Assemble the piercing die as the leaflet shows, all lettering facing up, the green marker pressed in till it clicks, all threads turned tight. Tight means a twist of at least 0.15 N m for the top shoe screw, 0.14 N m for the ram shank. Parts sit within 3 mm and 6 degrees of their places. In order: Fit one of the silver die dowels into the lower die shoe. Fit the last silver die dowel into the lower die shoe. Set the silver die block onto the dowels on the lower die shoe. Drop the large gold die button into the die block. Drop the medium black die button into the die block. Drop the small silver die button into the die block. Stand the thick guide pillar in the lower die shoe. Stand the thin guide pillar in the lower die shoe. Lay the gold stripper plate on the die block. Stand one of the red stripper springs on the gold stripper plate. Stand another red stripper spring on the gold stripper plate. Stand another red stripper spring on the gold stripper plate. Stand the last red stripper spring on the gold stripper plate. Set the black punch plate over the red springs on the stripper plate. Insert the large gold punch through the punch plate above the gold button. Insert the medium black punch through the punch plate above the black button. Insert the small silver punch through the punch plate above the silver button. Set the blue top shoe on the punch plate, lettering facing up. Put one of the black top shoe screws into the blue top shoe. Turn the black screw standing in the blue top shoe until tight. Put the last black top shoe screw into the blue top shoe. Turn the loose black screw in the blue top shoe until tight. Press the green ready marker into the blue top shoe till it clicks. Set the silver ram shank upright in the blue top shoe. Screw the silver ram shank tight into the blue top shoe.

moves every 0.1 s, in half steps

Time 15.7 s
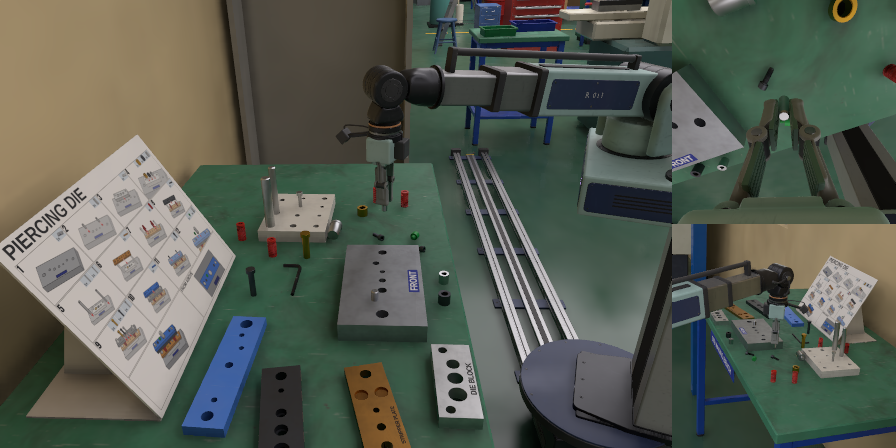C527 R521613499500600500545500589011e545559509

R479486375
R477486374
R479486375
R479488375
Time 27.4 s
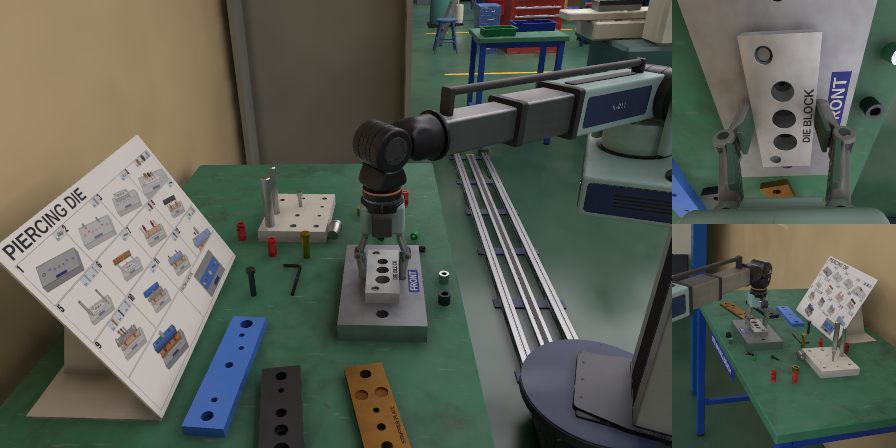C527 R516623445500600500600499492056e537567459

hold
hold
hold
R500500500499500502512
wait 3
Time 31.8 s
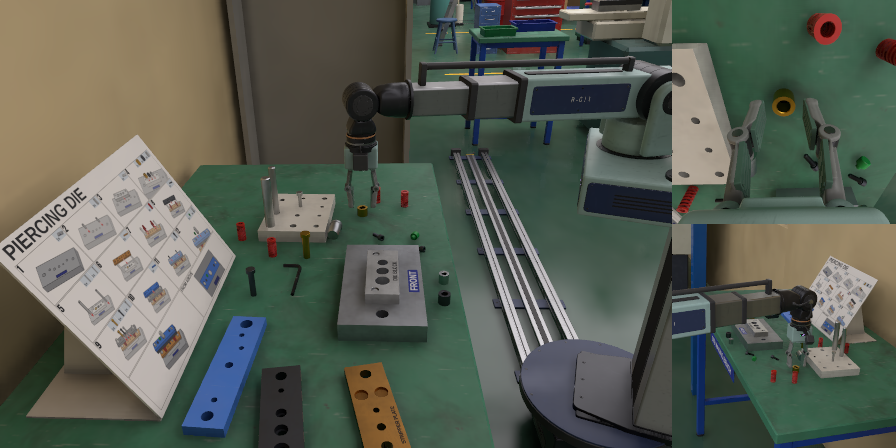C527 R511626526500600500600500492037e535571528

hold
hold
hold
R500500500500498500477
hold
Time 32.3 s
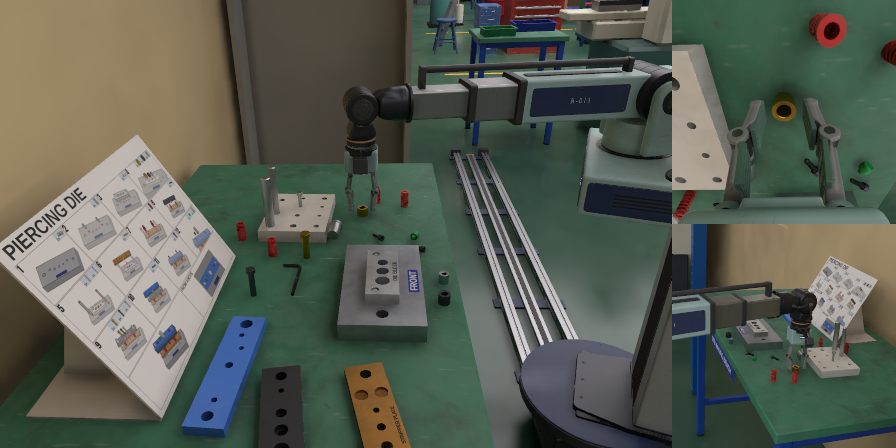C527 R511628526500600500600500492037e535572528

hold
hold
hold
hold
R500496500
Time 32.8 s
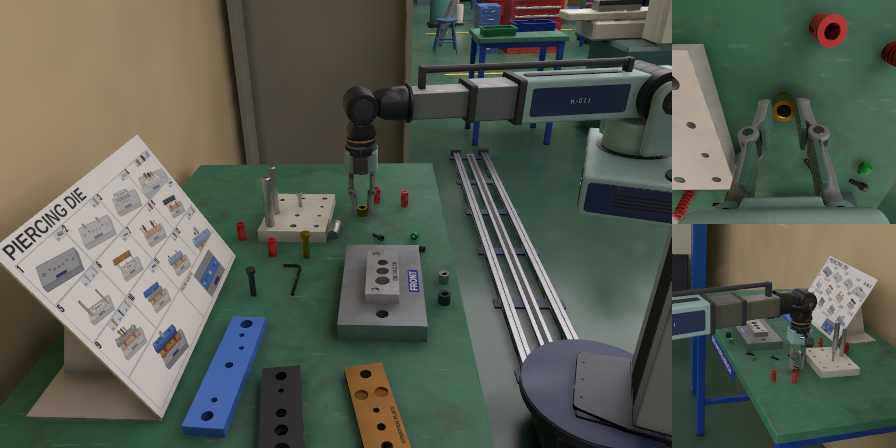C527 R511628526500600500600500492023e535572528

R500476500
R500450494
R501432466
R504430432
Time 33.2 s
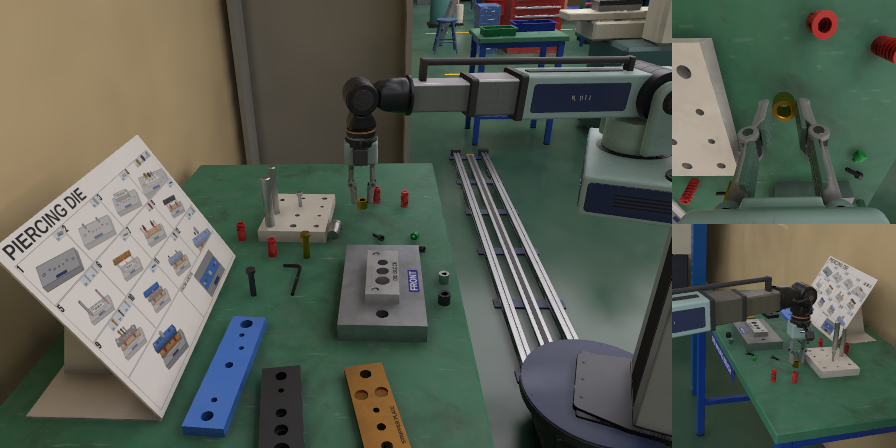C527 R511622524500600500600500492023e535566527

R506446399
R506462380
R507476372
R506482369
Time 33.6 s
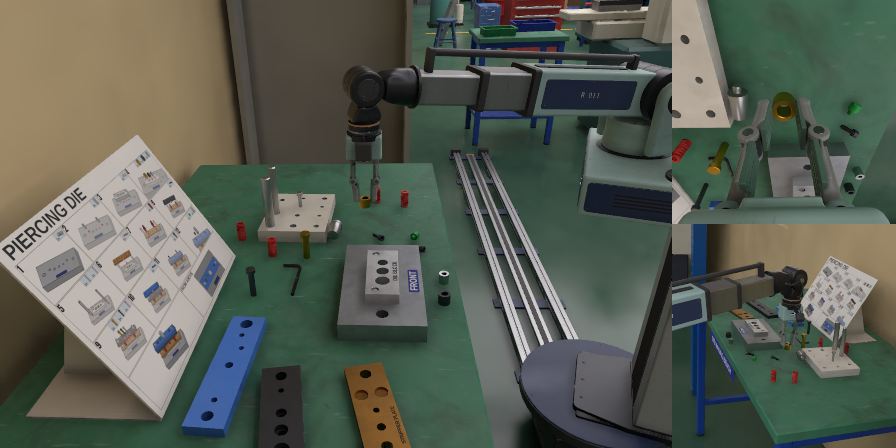C527 R512614505500600501600500493023e536559511

R508482370
R508482370
R508482370
R508482370
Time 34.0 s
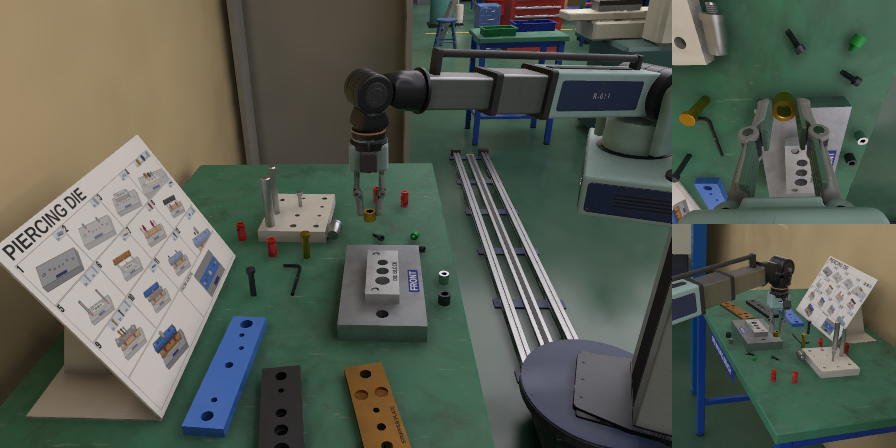C527 R513610482500600501600500492023e536557491

R508482370
R508482370
R508482370
R506484369
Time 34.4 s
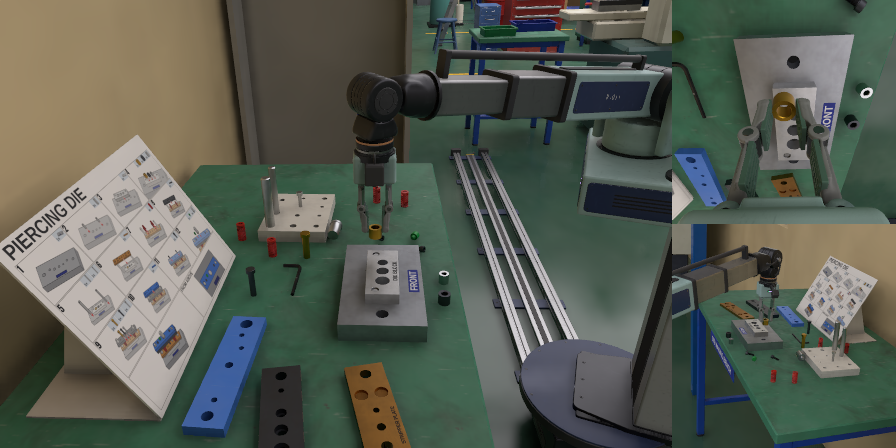C527 R514607460500600501600500492023e536554471

R506494374
R506508382
R506530420
R503542459
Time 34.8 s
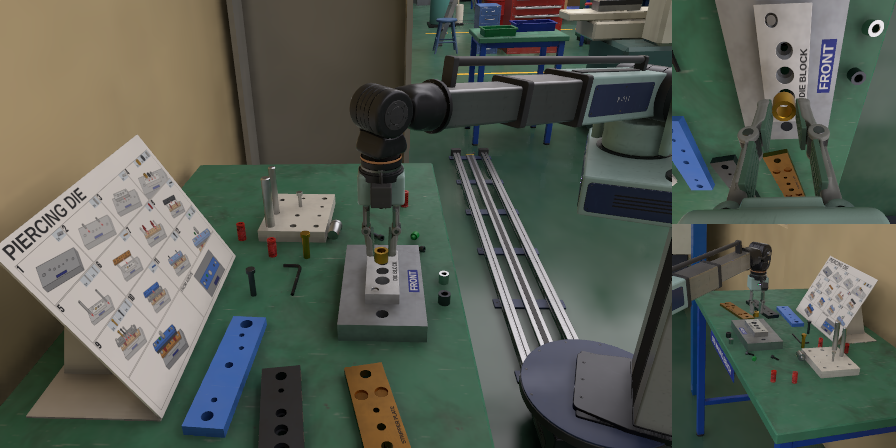C527 R515608439500600501600500493023e536554453

R501538490
hold
hold
hold
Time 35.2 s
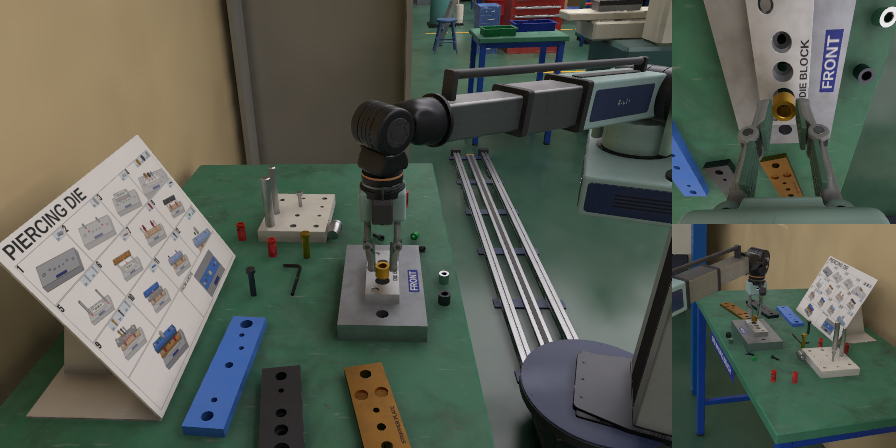C527 R515613438500600500600500492023e536558452

hold
R500502500497500501500
R500504500495500503500
R500508500
R500510500
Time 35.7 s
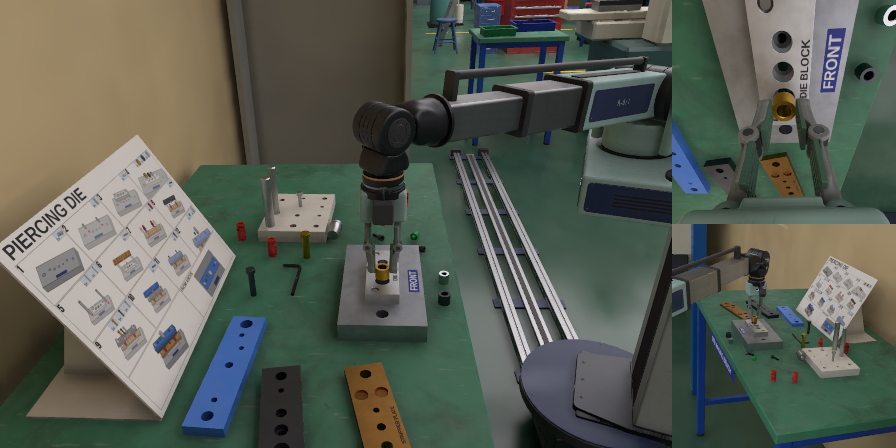C527 R515614438499600498600501492023e536559453

R500512500
R500514500
R500514500
R498514499
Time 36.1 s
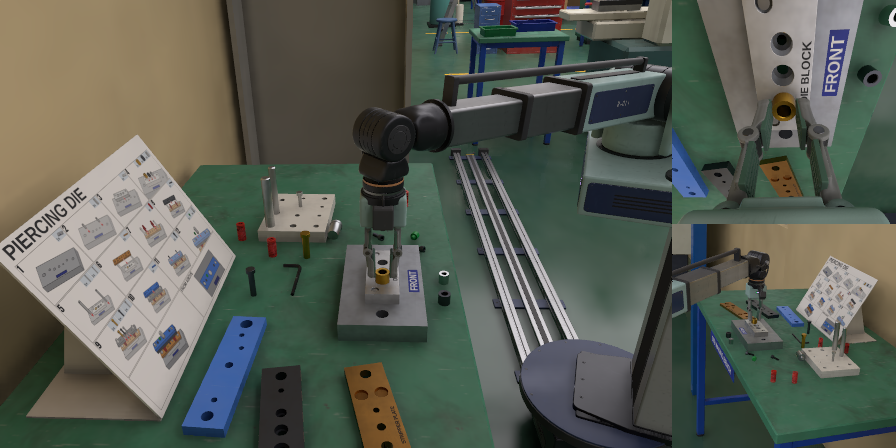C527 R515616438499600498600501492023e536561453

R498512499503500499500
R498512499
R500510500504500499500
hold
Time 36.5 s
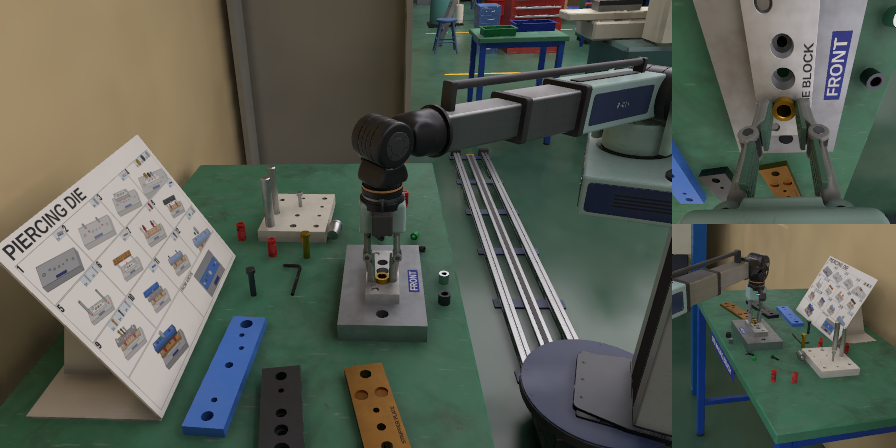C527 R515618438500600500600500492023e536563452

hold
hold
R500500500500500500510
R500500500500500500508
hold
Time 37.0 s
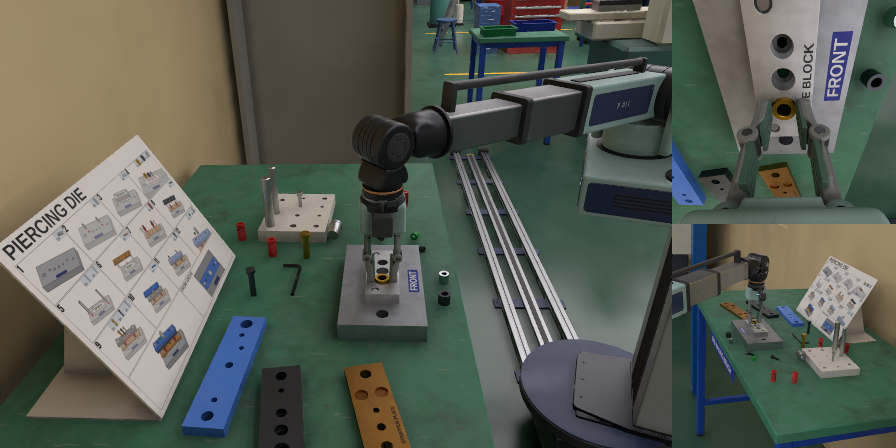C527 R515618438500600500600500492031e536563452

hold
R501496498
R501480498
R504464499
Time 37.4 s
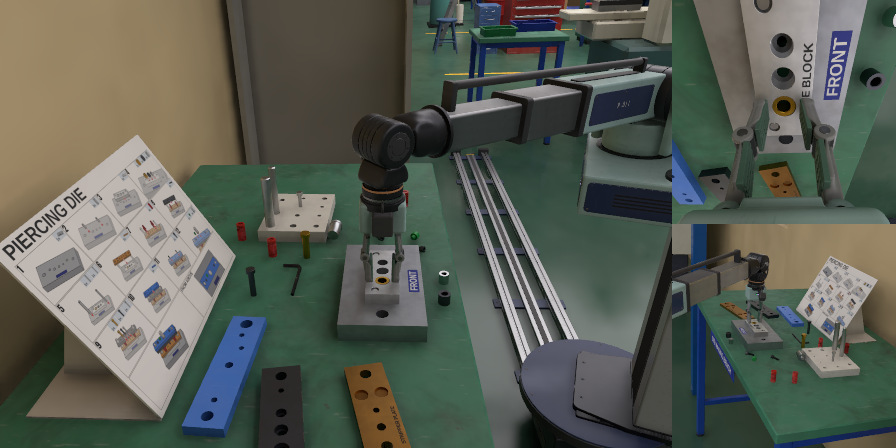C527 R515618438500600500600500493031e536562452

R532458500500502500503
R565468503500502500504
R594490502
R605510501500500500504
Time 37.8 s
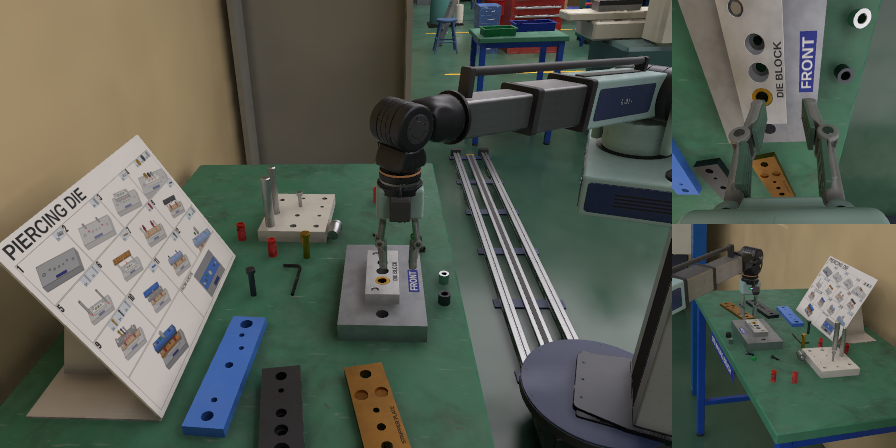C527 R524612438500600500600500492035e544558452

R605528501
R597538501
R567544501
R534544501
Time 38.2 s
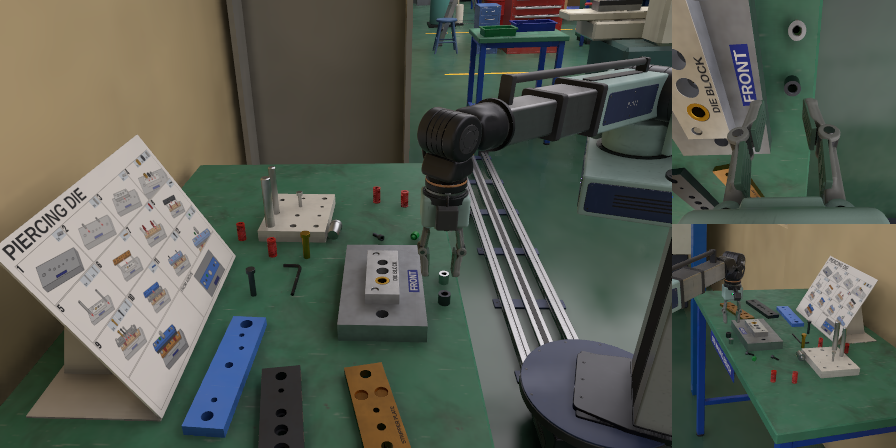C527 R541617438499600500600501492037e560563454

R508532501
R501516498
hold
hold
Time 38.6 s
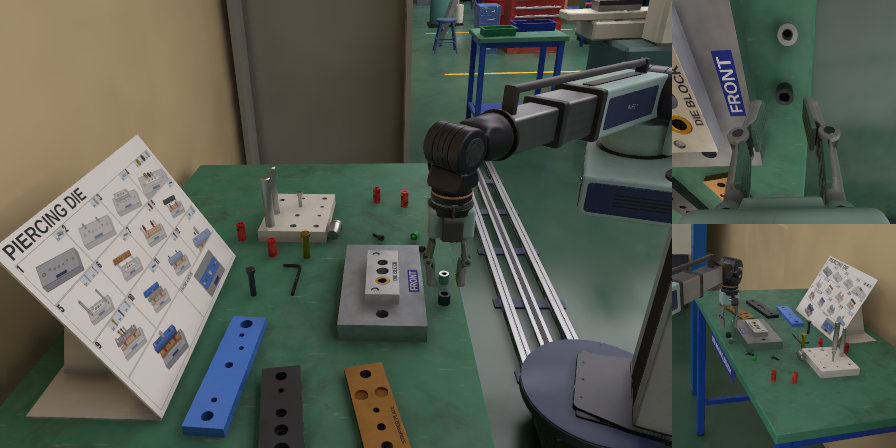C527 R542622438500600500600500492037e561566454

hold
R501516503500500500496
R501530503500500500495
R501540503
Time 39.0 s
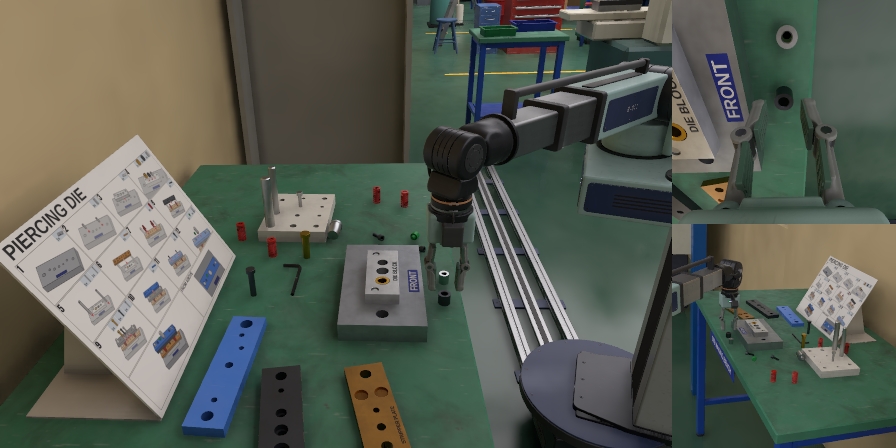C527 R542625438500600500600500492032e561568454

R499536502
R499524502
hold
R500502500
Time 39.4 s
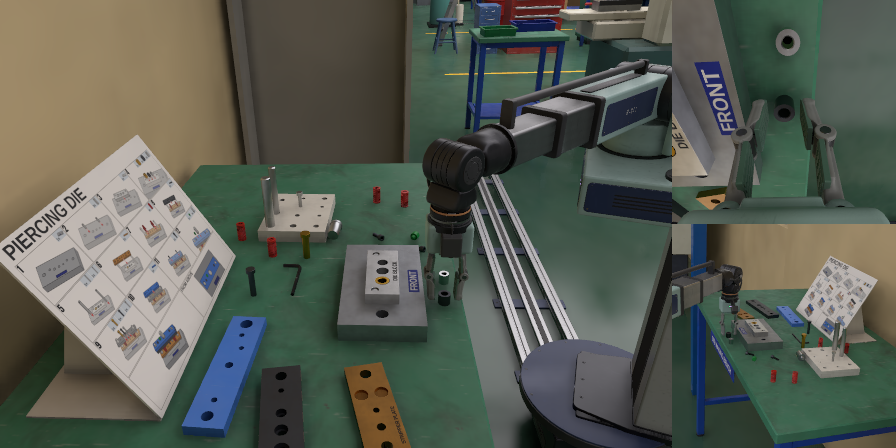C527 R542629438500600500600500492032e561572454

hold
hold
R500500500500500500480
hold
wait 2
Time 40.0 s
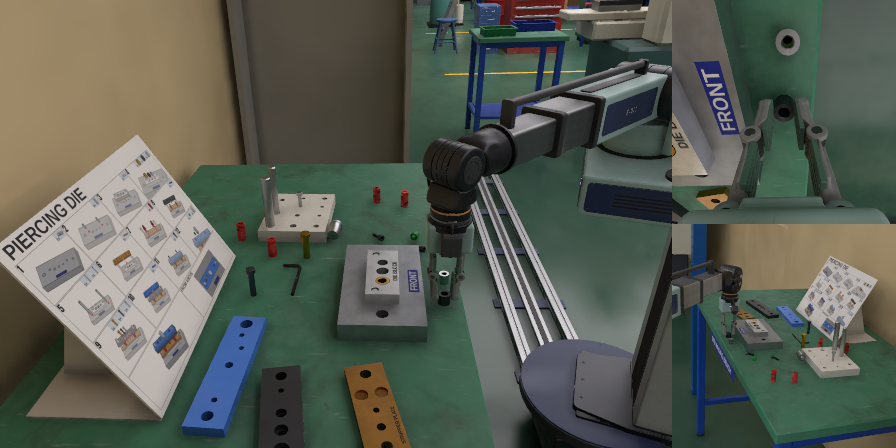C527 R542629438500600500600500492020e561572454

hold
hold
R500488500
R500466500
R489438503
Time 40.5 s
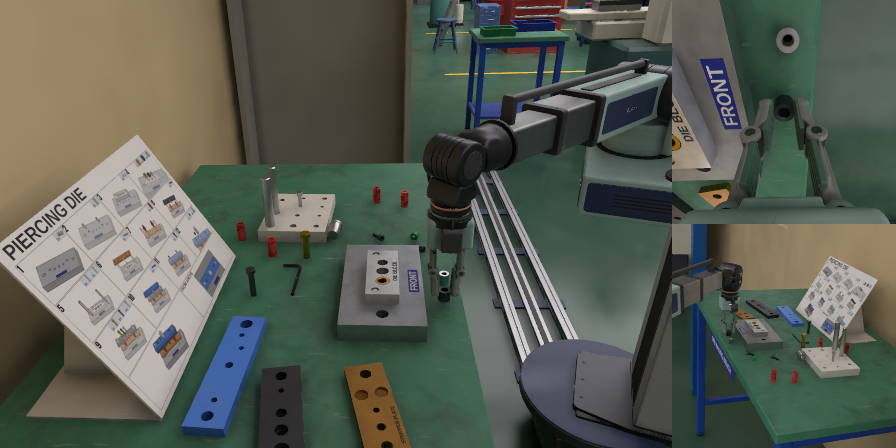C527 R542625438500600500600500492020e561570454

R468418508
R439416518
R411430525
R393450530
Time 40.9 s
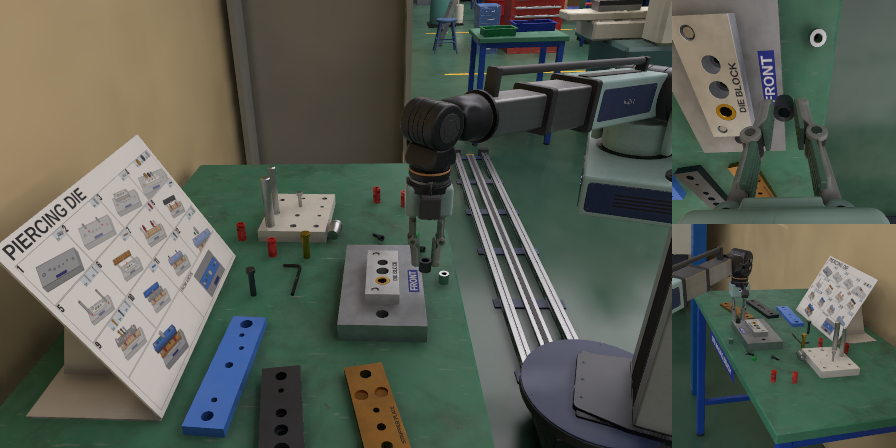C527 R531612441500600500600500492020e553559456

R384468531
R405490525
R442520516
R475532506
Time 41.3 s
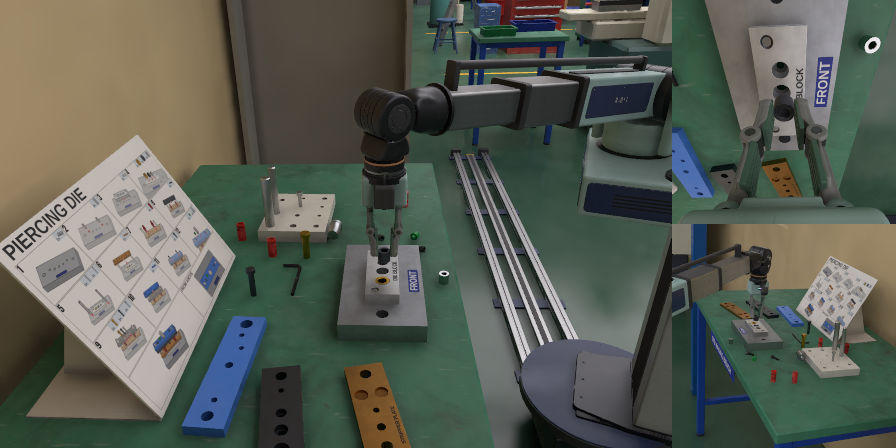C527 R516611445500600500600500492020e537556459

R495526503
hold
hold
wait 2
R500504500496500499500
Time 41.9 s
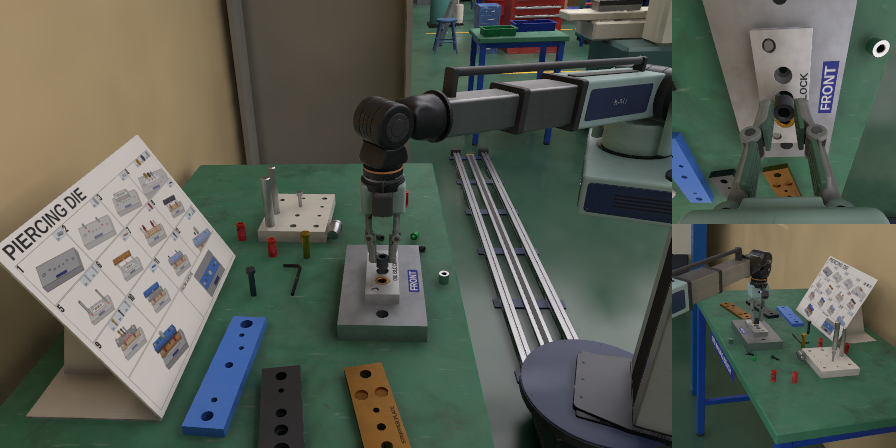C527 R516613446500600500600500492020e537559459

R500508500
R500510500496500499500
R500510500
R500512500
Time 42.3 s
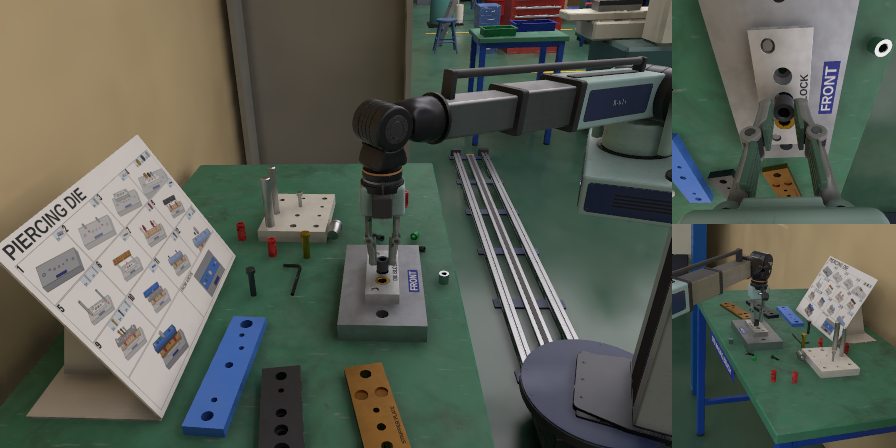C527 R516615446500600498600500492020e537560460

R500512500
R500512500
R500512500
R500512500
